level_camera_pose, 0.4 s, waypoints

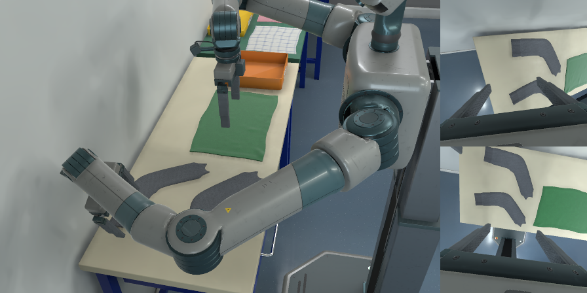R -18 761 1069, 0 100 0, 23 0 97, 128. L -315 915 833, 16 93 32, 22 -35 91, 128. Base. Camera 1949, -4 64 76, 100 6 0
R495690517500600500523500597128 L421729458516593532522465591128 B500500500

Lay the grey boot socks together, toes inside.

L411724467500600500531500595128
